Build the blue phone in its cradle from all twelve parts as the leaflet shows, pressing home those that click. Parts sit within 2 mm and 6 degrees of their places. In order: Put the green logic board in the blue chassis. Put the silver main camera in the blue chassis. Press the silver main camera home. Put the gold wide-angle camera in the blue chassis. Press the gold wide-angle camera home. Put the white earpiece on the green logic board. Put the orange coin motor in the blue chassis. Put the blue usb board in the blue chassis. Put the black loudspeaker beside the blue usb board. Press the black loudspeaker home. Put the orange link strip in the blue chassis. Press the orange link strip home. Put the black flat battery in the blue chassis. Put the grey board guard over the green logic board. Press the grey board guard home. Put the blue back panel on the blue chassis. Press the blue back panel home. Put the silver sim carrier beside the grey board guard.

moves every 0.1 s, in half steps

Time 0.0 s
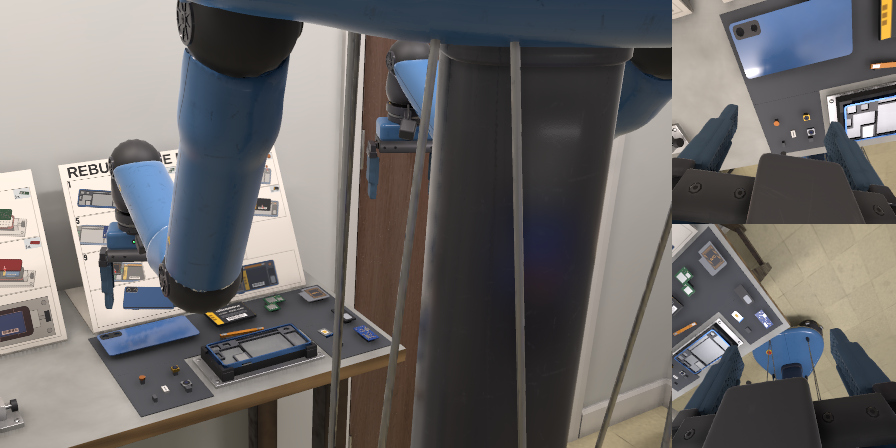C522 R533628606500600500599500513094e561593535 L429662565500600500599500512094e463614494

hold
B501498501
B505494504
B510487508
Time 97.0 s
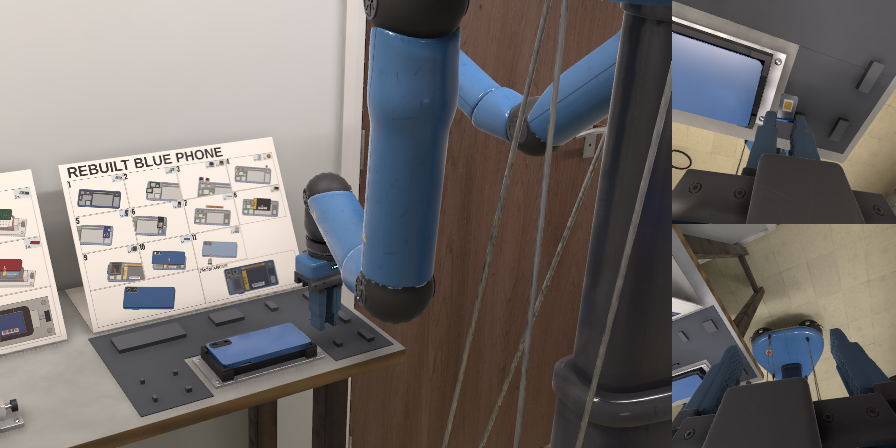C522 R539628658500600500593500537094e585593596 L500678580500600501579500562018e524622505

L459474422498506500500
L455484420498506500500
L453492420498506500500
L453498420500508502500
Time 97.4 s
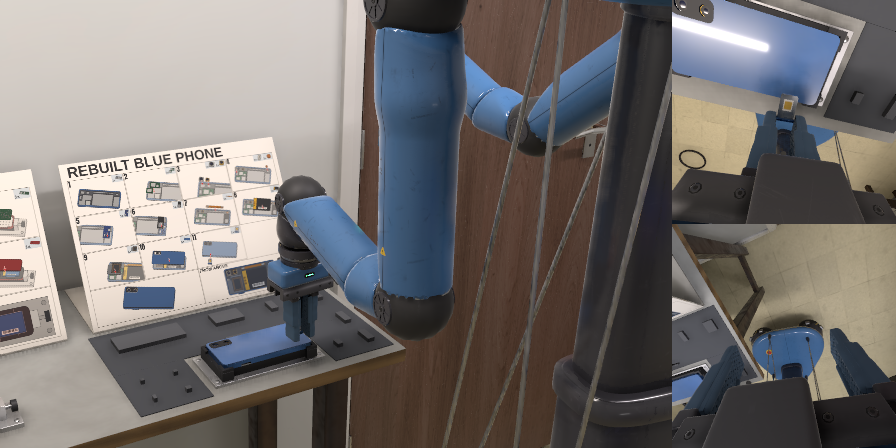C522 R539628658500600500593500537094e585593596 L490674563501600500582499557018e529621495

L449508422500508502500
L447516428498506502500
L450526444498506500500
L456532464
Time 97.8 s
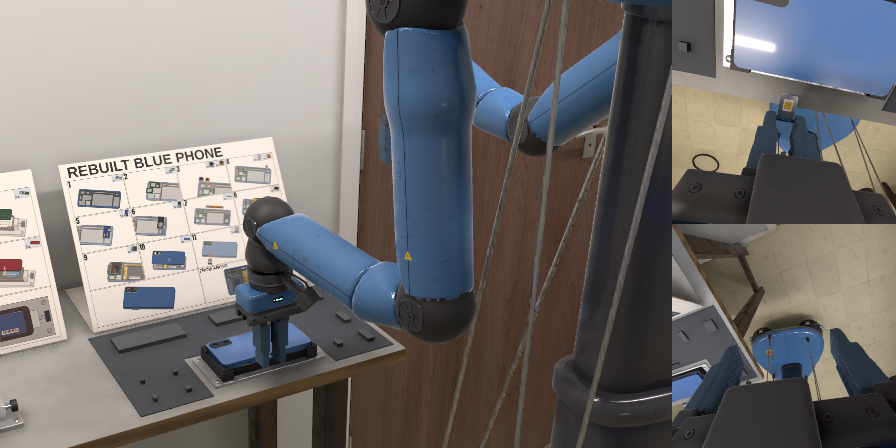C522 R539628658500600500593500537094e585593596 L480677550501600501584499554018e535621492

L467530485498504502500
L480524501
L492514504
hold
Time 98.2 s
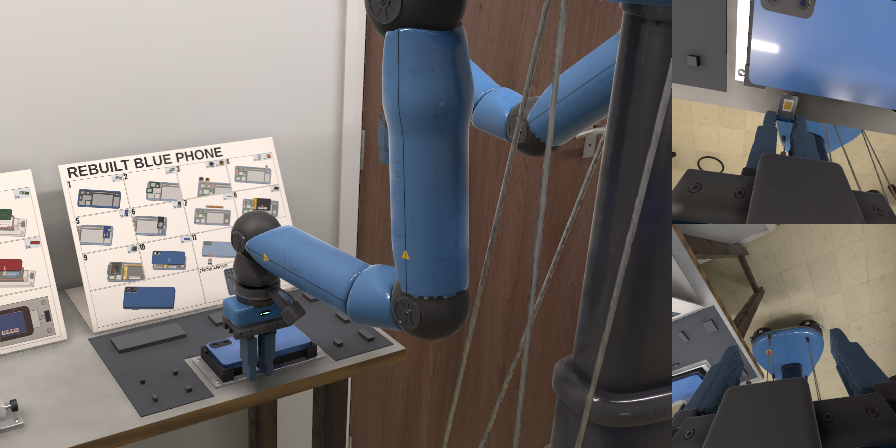C522 R539628658500600500593500537094e585593596 L476683548500600500585500552018e534621494

hold
hold
hold
L496500504
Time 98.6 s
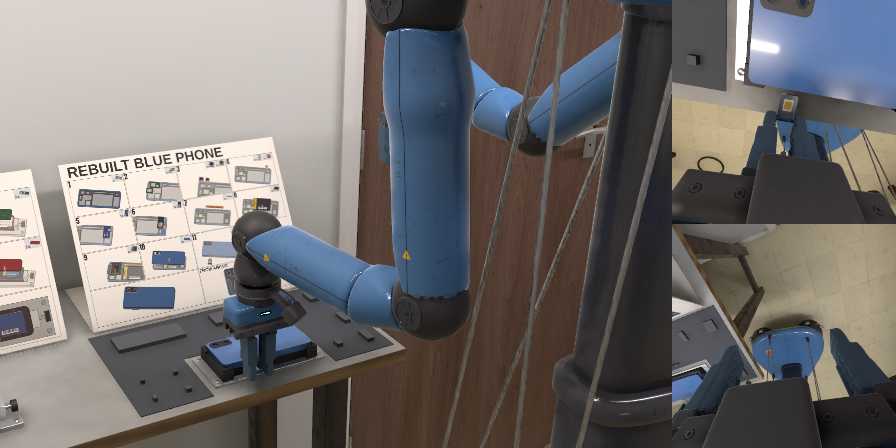C522 R539628658500600500593500537094e585593596 L476683548500600500585500552018e534621494

L494500510
L494500508
L498500504
hold
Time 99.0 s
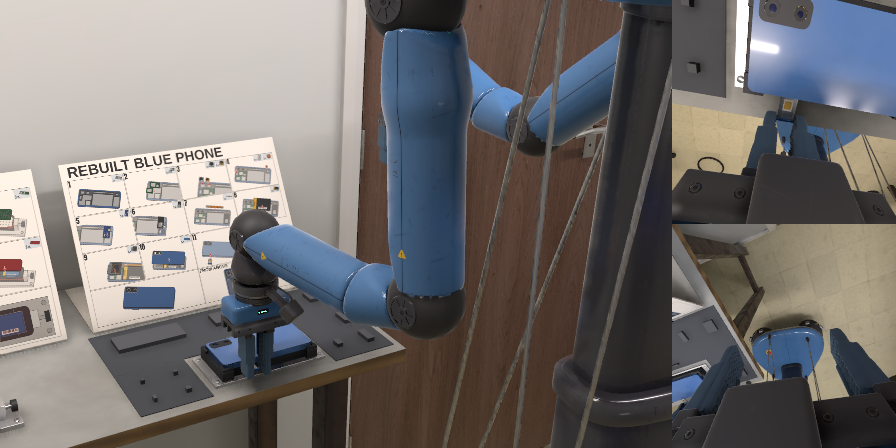C522 R539628658500600500593500537094e585593596 L475683550500600500585500552018e533621495

L500500500
L500502500
hold
L498500502
hold
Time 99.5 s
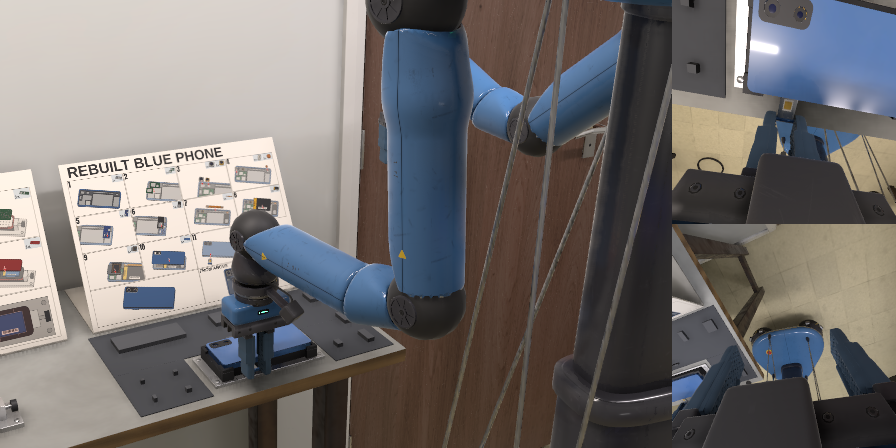C522 R539628658500600500593500537094e585593596 L475683550500600500585500552018e532621495

L498500502
hold
hold
L500500500
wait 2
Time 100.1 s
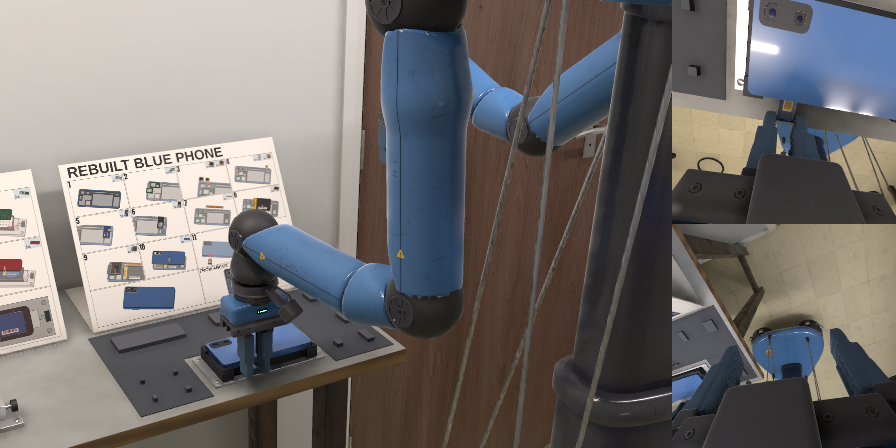C522 R539628658500600500593500537094e585593596 L474683550500600500585500552018e532621495

L498500504
L494500508
L494500510
L495500512
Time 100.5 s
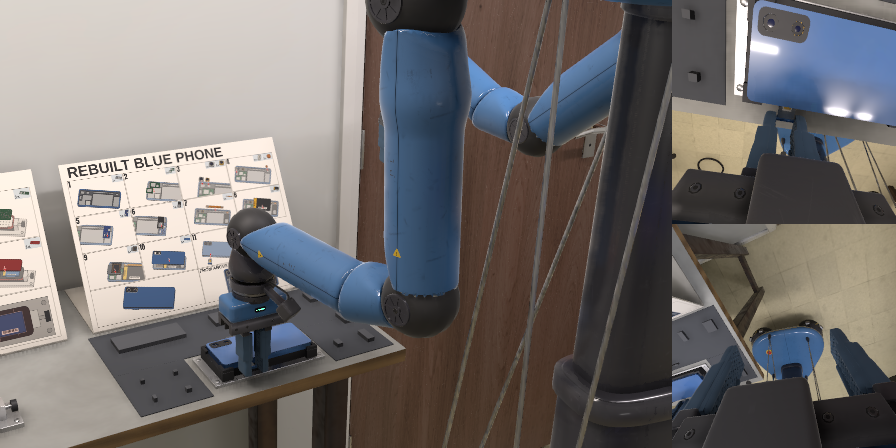C522 R539628658500600500593500537094e585593596 L473683552500600500585500552018e531621497

L492500510
L494500508
L498500504
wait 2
L500500500500500500510
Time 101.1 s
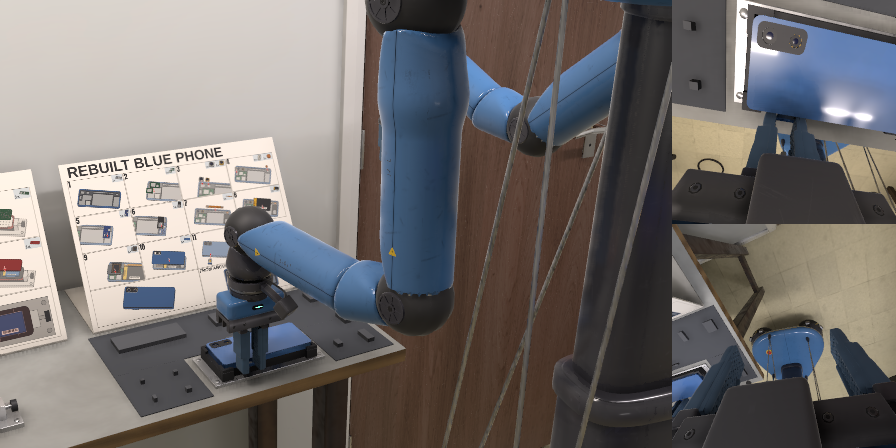C522 R539628658500600500593500537094e585593596 L472683554500600500585500552018e529622498

L500500500500500500507
hold
hold
L502500496
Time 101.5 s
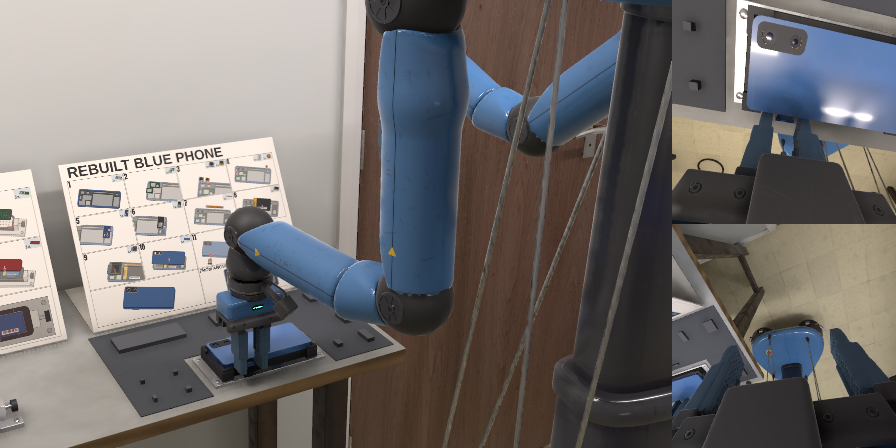C522 R539628658500600500593500537094e585593596 L472683554500600500585500552025e529622498

L507498488
L507498486
L506500492
L502500496
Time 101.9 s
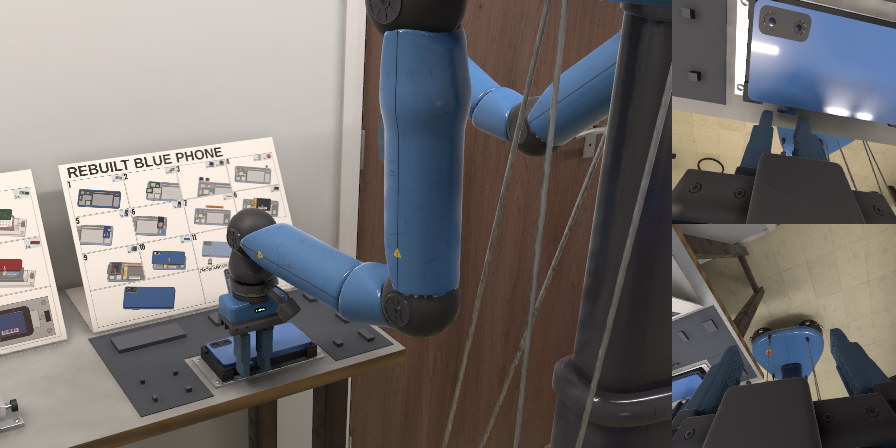C522 R539628658500600500593500537094e585593596 L474683552500600500585500552025e531621496

hold
L500500500
L500500500500500500475
hold
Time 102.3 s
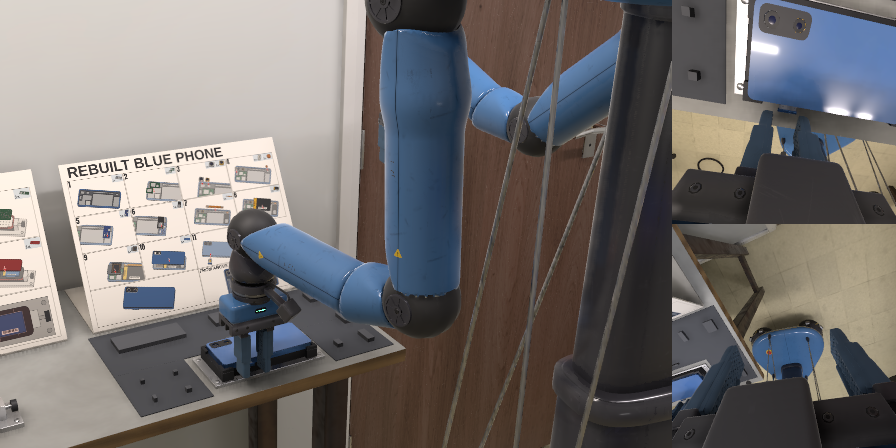C522 R539628658500600500593500537094e585593596 L474683551500600500585500552025e531621496

hold
hold
hold
hold
L500498502
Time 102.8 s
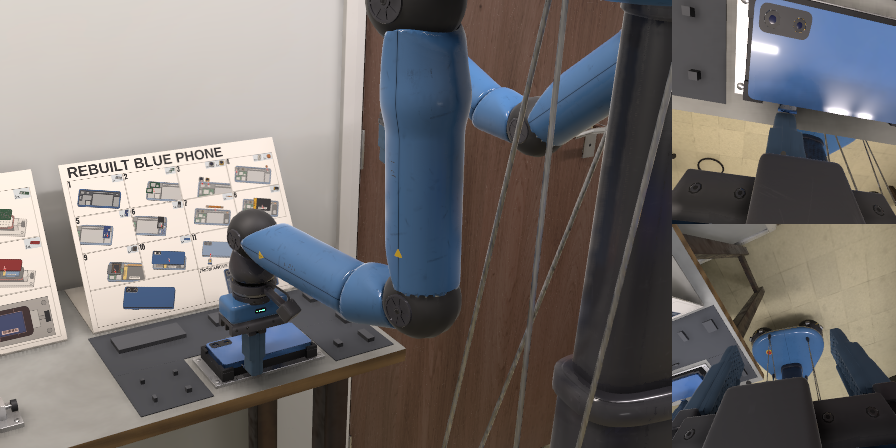C522 R539628658500600500593500537094e585593596 L474683551500600500585500552000e531621496

L498498506
L494500510
L492500510
L494500510
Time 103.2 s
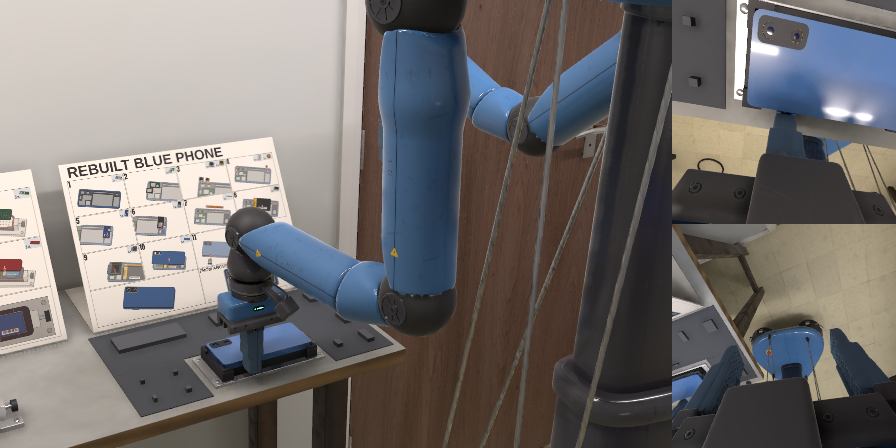C522 R539628658500600500593500537094e585593596 L473683553500600500585500552000e530622498

L496500508
L496500506
hold
hold
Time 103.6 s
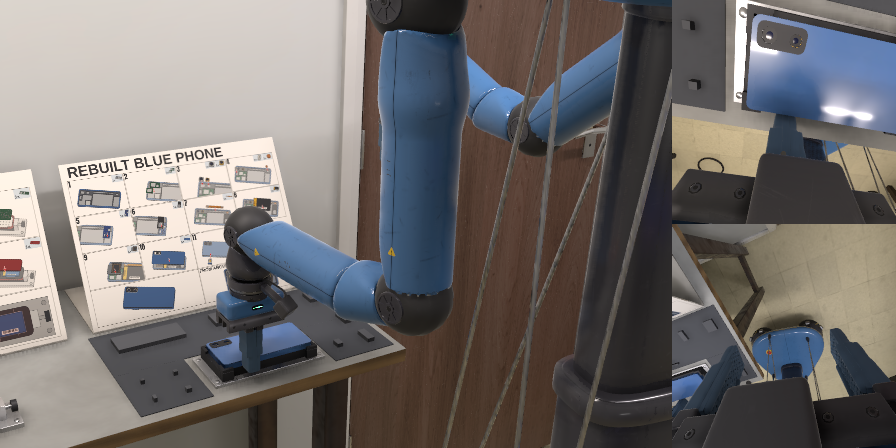C522 R539628657500600500593500537094e585593596 L472683554500600499585500552000e529622498

hold
L504494494
L511488484502500500540
L519474483502500500540
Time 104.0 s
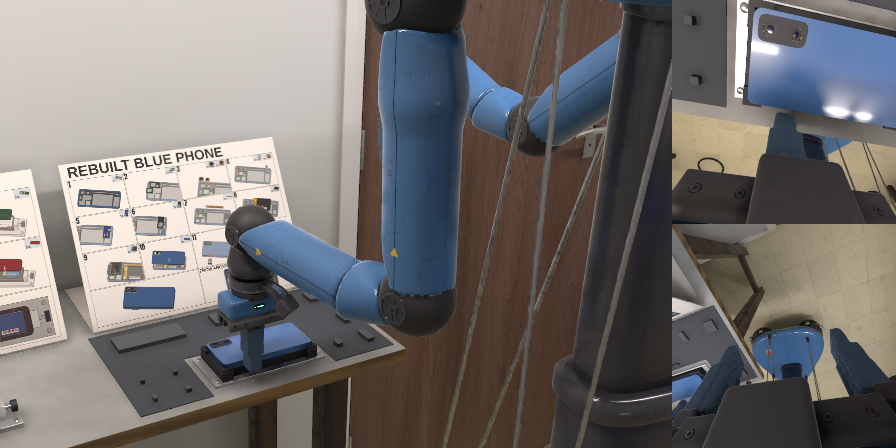C522 R539628658500600500593500537094e585593596 L473682552500600500585500552000e531621497

L522458489500500500540
L518450501500500500540
L509450514500500500540
L501460518500500500535
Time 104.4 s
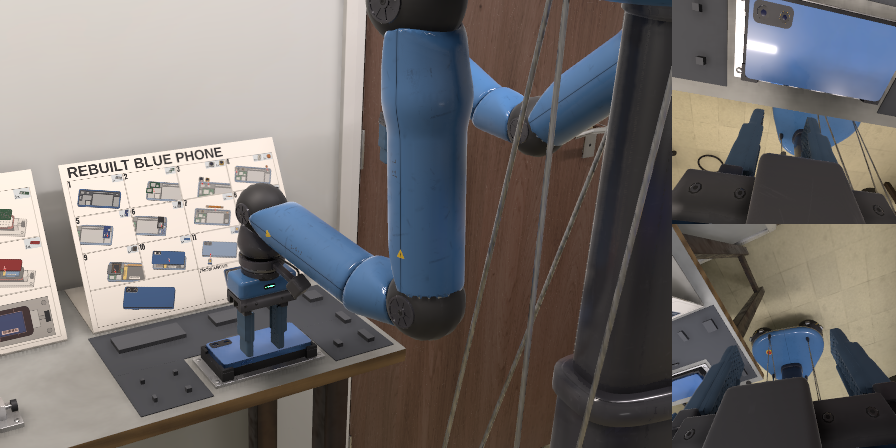C522 R539628657500600500593500537094e585593596 L477672552500600500585500552049e532621495

L499474514
L500488506
L500496502
hold
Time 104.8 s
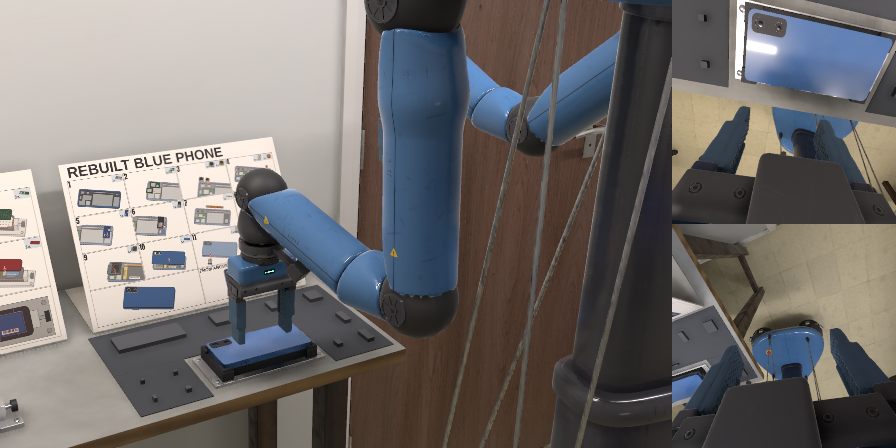C522 R539628658500600500593500537094e585593596 L477668554500600500585500552070e531621496

hold
hold
hold
hold
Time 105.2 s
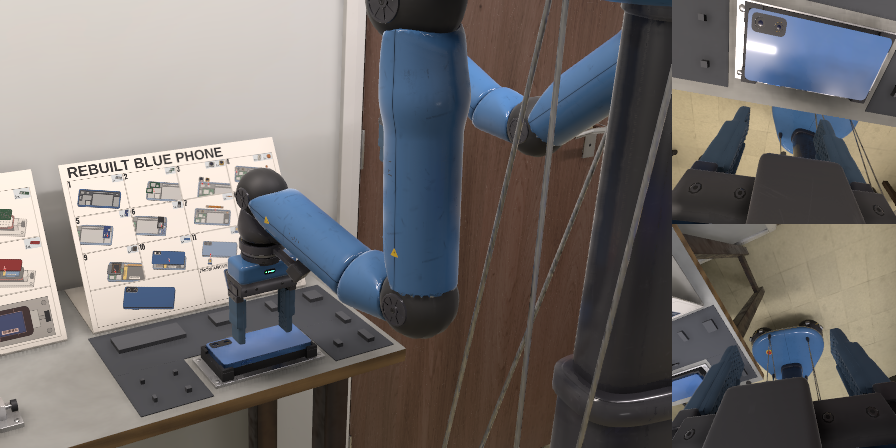C522 R539628658500600500593500537094e585593596 L477668554500600500585500552070e530621496

hold
hold
hold
hold
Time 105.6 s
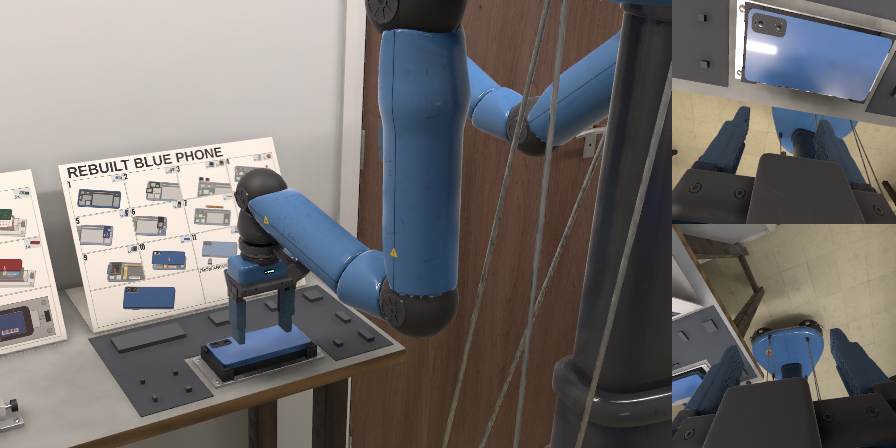C522 R539628658500600500593500537094e585593596 L477668554500600500585500552070e530621496

hold
hold
hold
hold
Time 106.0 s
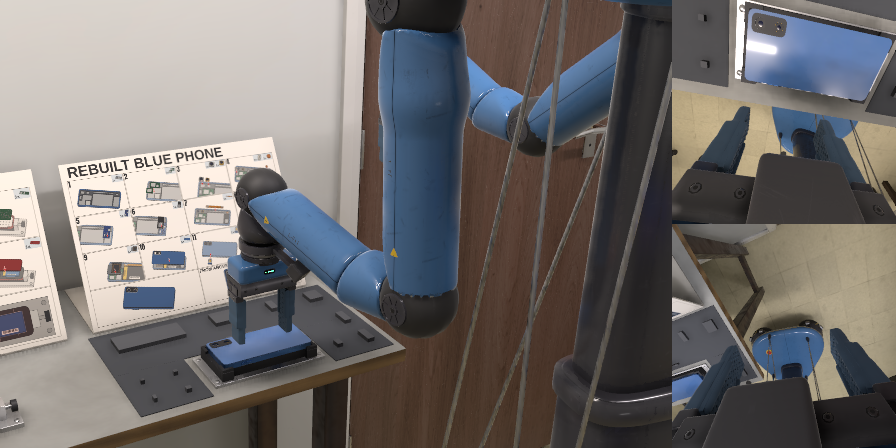C522 R539628658500600500593500537094e585593596 L477668554500600500585500552070e530621496

done
